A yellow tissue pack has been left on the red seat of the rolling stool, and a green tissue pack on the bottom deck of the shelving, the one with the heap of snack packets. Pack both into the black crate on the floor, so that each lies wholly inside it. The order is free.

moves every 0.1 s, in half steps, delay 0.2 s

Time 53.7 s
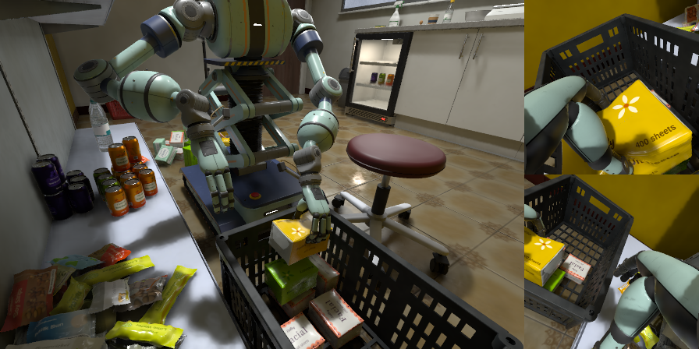C527 R473577386498599511547511412096t515484621i521610622m504611623r487611619e387518437 L532615389478597489456500590059t516502624i521428625m504427626r488422622e557533488

L498520506t500492501i500504499
L500510507
L501500508
Lt500488501i500506499m500505499
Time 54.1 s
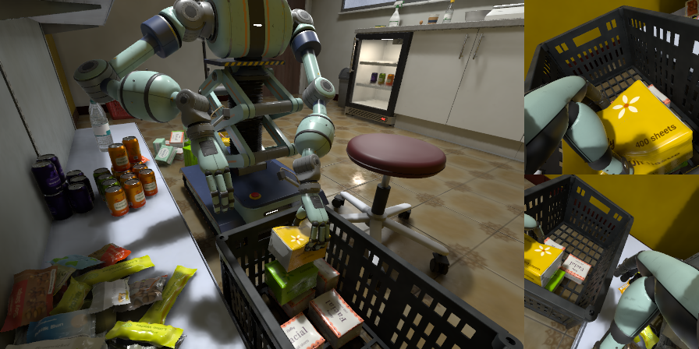C527 R473577386498599511547511412096t515484621i521610622m504611623r487611619e387518437 L532622389478597490456499590061t516503624i521427626m504426626r488422622e550534487

Lt500486501i500507499m500506499
hold
Lt500488501i500506499
L498494506t500490501i500504499m500505499
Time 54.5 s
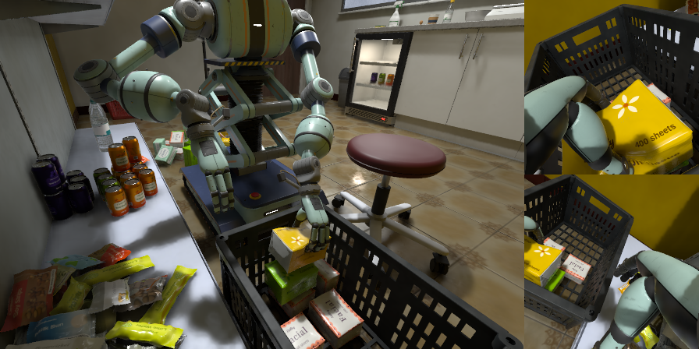C527 R473577386498599511547511412096t515484621i521610622m504611623r487611619e387518437 L532623390478597490456500590061t516503624i521427626m504426626r488422622e549534487

L496492505t500492501m500504499
Lt499493501i500503500
hold
Lt500490501i500505499
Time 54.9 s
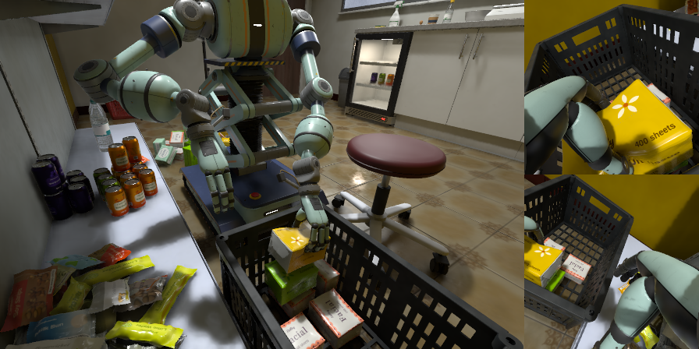C527 R473577386498599511547511412096t515484621i521610622m504611623r487611619e387518437 L532623389478597490456500590060t516502624i521428626m504427626r488422622e549534487

Lt500488501i500506499m500505499
hold
Lt500488501
Lt500489501
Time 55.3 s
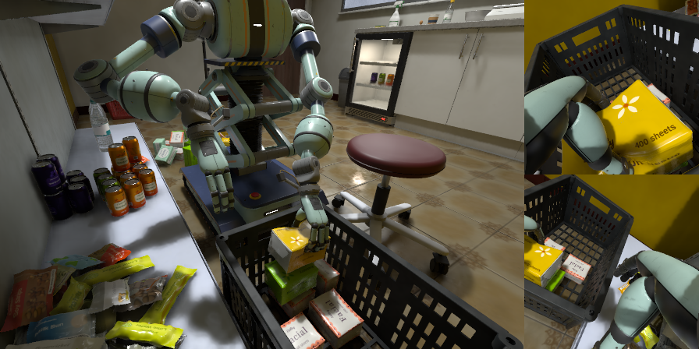C527 R473577386498599511547511412096t515484621i521610622m504611623r487611619e387518437 L532622389478597490456500590061t515503624i521428626m504426626r488422622e549534487

L500494507t500490501
Lt500491501i500504499
Lt500492501m500504499
Lr500501500
Lt500496501i500497501m500497500r500495500
Lt500505499i500479500m500480500r500481500
Lt500512497i500467497m500469498r500476500
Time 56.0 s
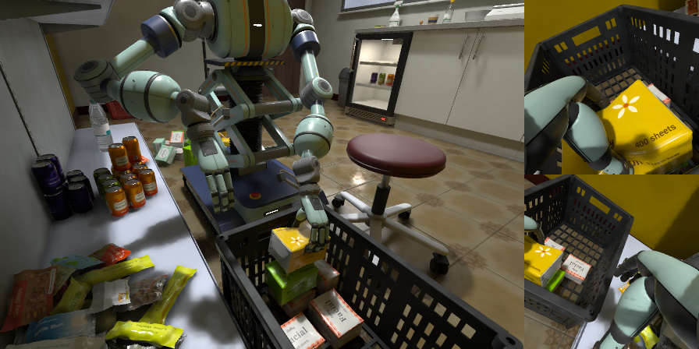C527 R473577386498599511547511412096t515484621i521610622m504611623r487611619e387518437 L532622389478597489456500590062t515503624i521427626m504426626r488421622e549534487

Lt500512496i500470494m500475497r500477497
Li500482495m500479495r500484496
Lt500503499i500494498m500491497
hold
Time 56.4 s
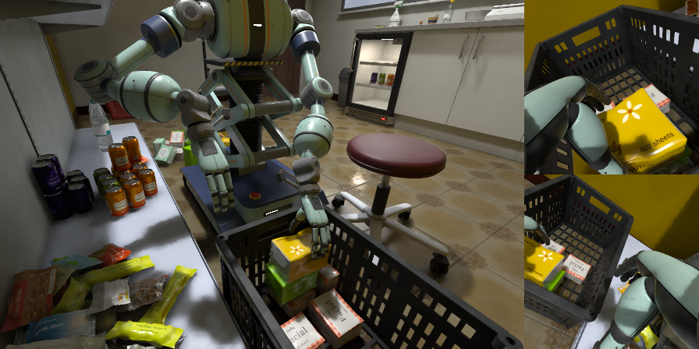C527 R473577386498599511547511412096t515484621i521610622m504611623r487611619e387518437 L532622389478597489456500590096t515514621i521395624m504397625r487397622e549533487

hold
L500478507
L499452504
L500424503
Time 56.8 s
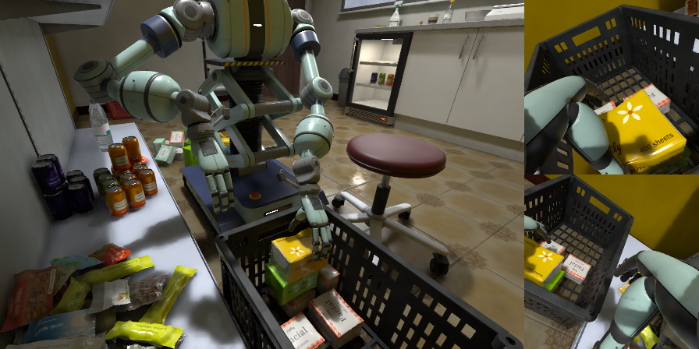C527 R473577386498599511547511412096t515484621i521610622m504611623r487611619e387518437 L532622389478597490456500590096t515517620i521389622m504388622r487388619e549533487

L500404503e559476502
L501394508e563470502
L502392517e562470504
L505398534e564476515
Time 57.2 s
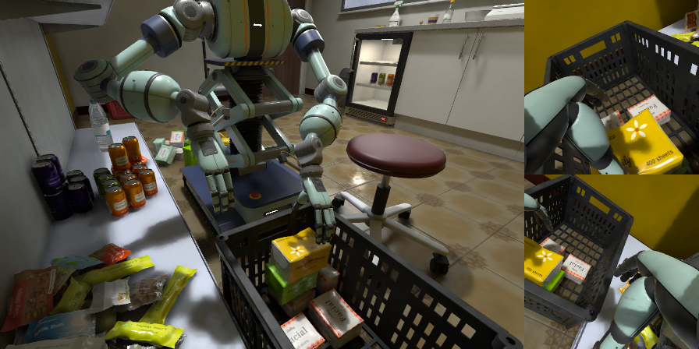C527 R473577386498599511547511412096t515484621i521610622m504611623r487611619e387518437 L532605389478597489456500590096t515517620i521389622m504388622r487388619e562531489

L507402550e565476524
L510414567502500501500e566480532
L512426577e564484538
L512444571
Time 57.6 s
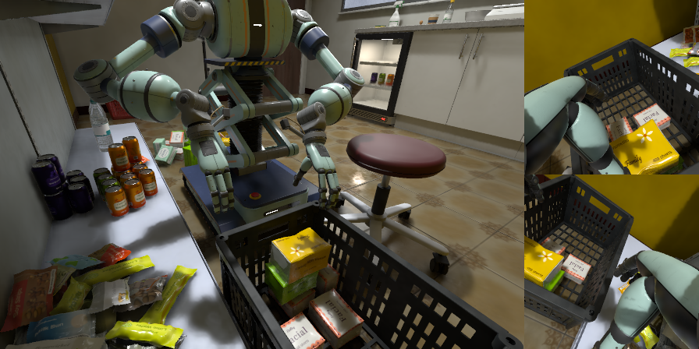C527 R473577386498599511547511412096t515484621i521610622m504611623r487611619e387518437 L533583398478597489456500590096t515517620i521389622m504388622r487388619e578526493

L510458557
L505476536
hold
L498500503500500500500
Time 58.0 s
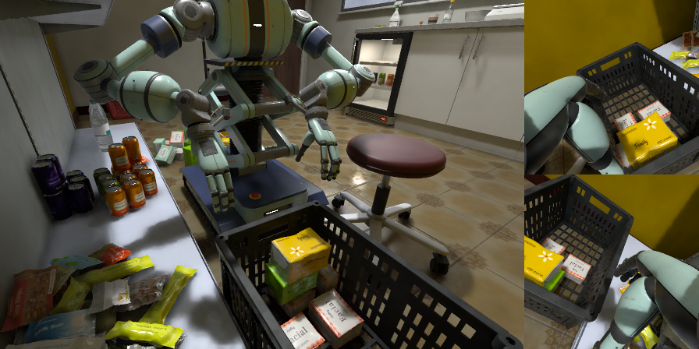C527 R473577386498599511547511412096t515484621i521610622m504611623r487611619e387518437 L536572410478597489456500590096t515517620i521389622m504388622r487388619e590523501

hold
hold
hold
hold
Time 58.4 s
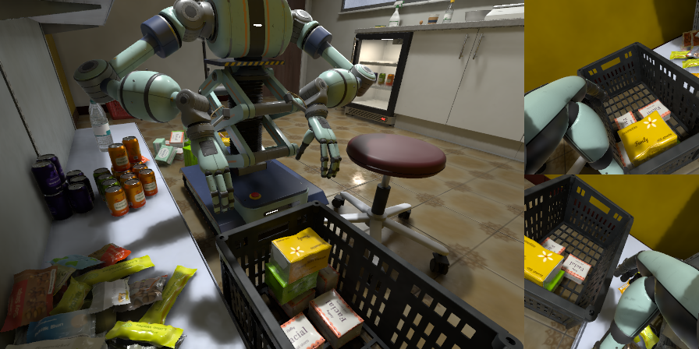C527 R473577386498599511547511412096t515484621i521610622m504611623r487611619e387518437 L536572412478597489456500590096t515517620i521389622m504388622r487388619e591523502

hold
hold
hold
hold
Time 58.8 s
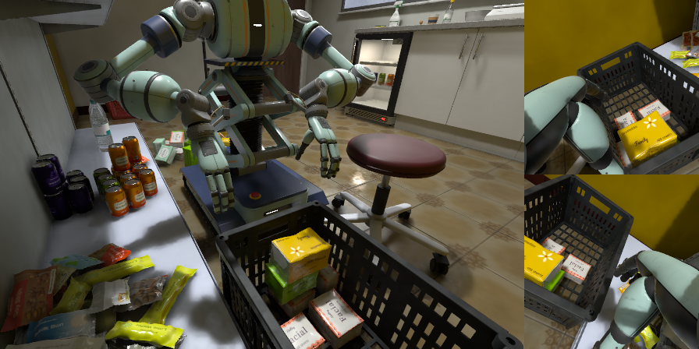C527 R473577386498599511547511412096t515484621i521610622m504611623r487611619e387518437 L536572412478597489456500590096t515517620i521389622m504388622r487388619e591523502

hold
hold
hold
hold
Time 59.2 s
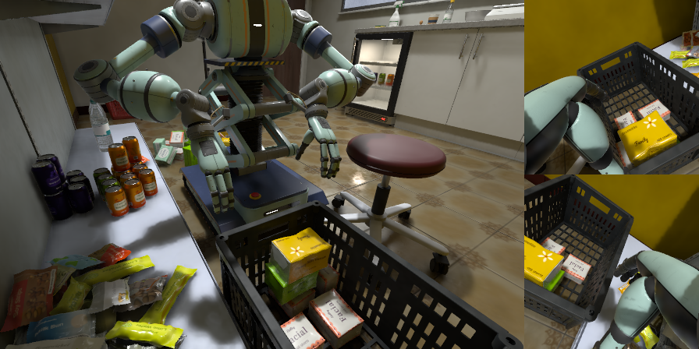C527 R473577386498599511547511412096t515484621i521610622m504611623r487611619e387518437 L536572412478597489456500590096t515517620i521389622m504388622r487388619e591523502

done
